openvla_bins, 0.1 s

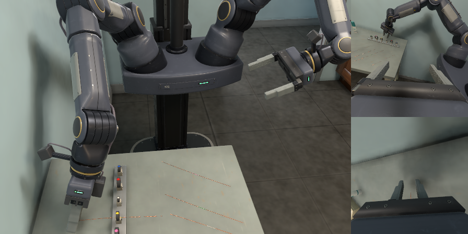R -224 229 690, -28 93 25, -11 -29 95, 32. L 232 -101 852, -93 35 10, -20 -72 67, 110. Camera 1494, 1 -78 -63

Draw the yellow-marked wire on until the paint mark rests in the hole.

128 128 128 128 128 128 93 128 128 128 128 128 128 255
